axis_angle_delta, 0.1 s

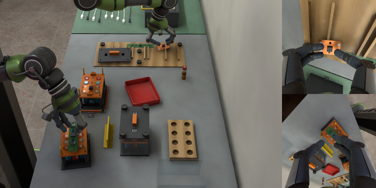R 338 -220 172, 0 0 -100, -94 34 0, 23, tips 0 -20 145, 12 19 147, -12 20 147. L 529 461 27, 27 5 -96, -94 -22 -28, 24, tips 0 21 129, 12 -20 131, -12 -20 131. Base. Camera 685 -898 1004, -14 71 -69, 98 19 0

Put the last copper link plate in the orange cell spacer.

right position: 0.0 0.0 0.0; gripper: 2.3; thumb: 0.0 0.0 0.0; index: 0.0 0.1 0.0; middle: 0.0 0.1 0.0
left position: 0.0 0.1 -1.0; rotation: 0.32 -0.87 0.38 0.4; gripper: 2.4; thumb: 0.0 0.0 0.0; index: 0.0 0.0 -0.1; middle: 0.0 0.0 0.0
base: 0.0 0.0 0.0
